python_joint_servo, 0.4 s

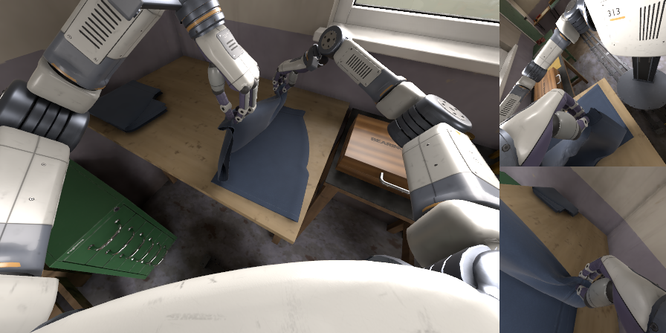R joints 80 38 -66 59 98 -62 -34, 728 -228 100, 9 11 -99, 65 74 14, 1, tips 19 47 121, 24 63 126, 4 62 126, -12 56 122, -28 57 109. L joints 91 15 -58 93 113 -101 -38, 421 -16 246, 9 13 -99, 56 81 15, 0, tips 18 -49 120, 16 -62 126, 4 -54 124, -12 -52 122, -27 -53 110. Torso joints 547. Base. Head -9 54. Camera 123 -10 469, 58 -9 -81, -15 -99 0
right.servo_j([1.392, 0.659, -1.159, 1.035, 1.715, -1.076, -0.601])
right.gripper.move(0.001)
right.move_thumb(0.019, 0.047, 0.121)
right.move_index(0.024, 0.063, 0.126)
right.move_middle(0.004, 0.062, 0.126)
right.move_ring(-0.012, 0.056, 0.122)
right.move_little(-0.028, 0.057, 0.109)
left.servo_j([1.583, 0.259, -1.005, 1.618, 1.969, -1.769, -0.666])
left.gripper.move(0.000)
left.move_thumb(0.018, -0.049, 0.120)
left.move_index(0.016, -0.062, 0.126)
left.move_middle(0.004, -0.054, 0.124)
left.move_ring(-0.012, -0.052, 0.122)
left.move_little(-0.027, -0.053, 0.110)
torso.move(0.547)
base.move(0.000, 0.000, 0.000)
head.move(-0.151, 0.940)

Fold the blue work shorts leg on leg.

right.servo_j([1.359, 0.682, -1.130, 1.049, 1.749, -1.056, -0.661])
right.gripper.move(0.000)
right.move_thumb(0.020, 0.073, 0.106)
right.move_index(0.020, 0.040, 0.116)
right.move_middle(0.005, 0.051, 0.121)
right.move_ring(-0.012, 0.055, 0.122)
left.servo_j([1.644, 0.221, -1.106, 1.653, 1.968, -1.706, -0.630])
left.move_thumb(0.020, -0.074, 0.105)
left.move_index(0.020, -0.037, 0.116)
left.move_middle(0.005, -0.046, 0.120)
head.move(-0.148, 0.940)
